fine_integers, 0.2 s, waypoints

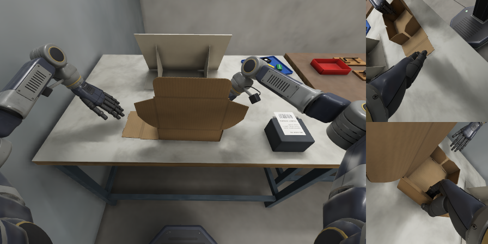R 559 -144 820, 0 -10 -100, -8 99 -10, 3, tips 17 36 124, 22 55 124, 6 53 123, -10 43 55, -22 41 51. L 549 360 852, 0 31 -95, 1 95 31, 30, tips 55 -104 74, 27 -144 96, 5 -154 102, -18 -145 98, -40 -123 85. Base. Head 0 50. Camera 110 1 1326, 64 0 -77, 0 -100 0
55877,-14386,82024,1257,-31315,1556,325,1653,3599,12400,2217,5509,12415,589,5337,12289,-1021,4324,5473,-2208,4135,5119,54934,36043,85196,-151,-31019,-4975,2981,5506,-10383,7440,2719,-14356,9632,480,-15371,10155,-1785,-14502,9764,-4029,-12313,8493,0,0,0,21,8706

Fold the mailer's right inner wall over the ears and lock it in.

55859,-14452,81674,1287,-31248,1590,0,1993,6995,10661,2017,3910,11715,489,4237,11789,-1044,4329,5623,-2148,4135,5113,55349,37546,84864,-425,-30754,-6451,2989,5506,-10383,7438,2663,-14374,9590,397,-15307,10214,-1789,-14443,9717,-3967,-12251,8547,2,3,2,22,8698
